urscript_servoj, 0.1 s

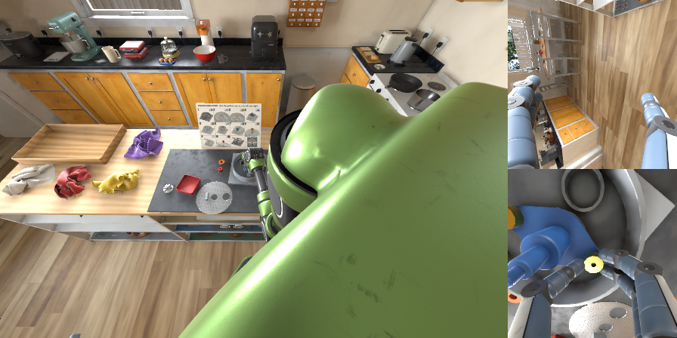R joints 41 -1 98 14 -59 158, 432 -492 72, 0 0 -100, -93 37 0, 18, tips 0 -18 145, 12 17 147, -12 17 147. L joints 30 -17 140 0 -107 0, 408 408 266, 71 41 -57, -49 -28 -82, 126, tips 0 75 145, 12 -74 147, -12 -74 147. Torso joints 768. Base. Head -54 56. Camera 74 -58 922, 33 -45 -83, -81 -59 0
servoj([0.7095, -0.0171, 1.7019, 0.2511, -1.0272, 2.7502]) # right
rq_move(219) # right
set_thumb([0.000, -0.018, 0.145]) # right
set_index([0.012, 0.017, 0.147]) # right
set_middle([-0.012, 0.017, 0.147]) # right
servoj([0.5189, -0.3050, 2.4385, -0.0020, -1.8658, 0.0042]) # left
rq_move(0) # left
set_thumb([0.000, 0.075, 0.145]) # left
set_index([0.012, -0.074, 0.147]) # left
set_middle([-0.012, -0.074, 0.147]) # left
set_torso([0.768])
set_base([0.000, 0.000, 0.0000])
set_head([-0.9383, 0.9738])

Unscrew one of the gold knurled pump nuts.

servoj([0.7398, -0.0007, 1.6818, 0.3936, -1.0950, 2.5091]) # right
rq_move(249) # right
set_thumb([0.000, -0.017, 0.145]) # right
set_index([0.012, 0.017, 0.146]) # right
set_middle([-0.012, 0.014, 0.146]) # right
set_base([0.000, 0.000, -0.0002])
